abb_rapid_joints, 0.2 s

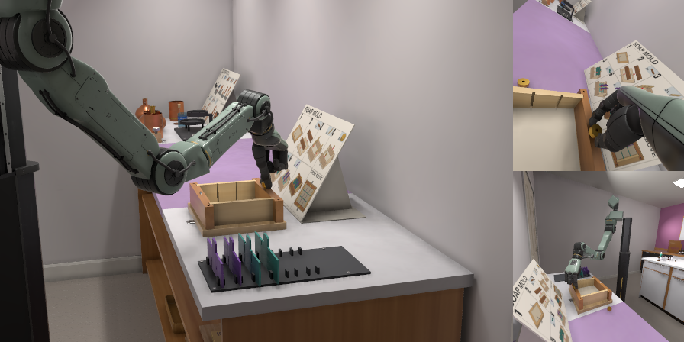R joints -79 38 76 10 -78 -14, 170 719 103, 0 0 -100, -8 100 0, 2, tips 6 41 149, 34 69 151, 8 54 93, -14 48 82. Torso joints 686. Base. Camera 984 -833 559, -46 85 -24, 88 48 -1
MoveAbsJ [-78.7,38.4,76.1,9.7,-78.5,-14.4], vmax, fine, tool0;
g_MoveTo 1.6;
Set_thumb [5.8,41.2,148.7];
Set_index [34.3,69.4,150.9];
Set_middle [8.0,54.3,92.8];
Set_ring [-13.6,48.5,82.4];
Set_torso [685.7];
Set_base [0.0,0.0,0.0];

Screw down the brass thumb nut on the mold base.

MoveAbsJ [-78.7,38.3,76.1,9.6,-78.5,-14.4], vmax, fine, tool0;
g_MoveTo 0.0;
Set_thumb [17.3,45.1,146.7];
Set_index [27.1,65.6,147.8];
Set_middle [8.0,53.8,92.3];
Set_ring [-13.6,48.5,81.7];
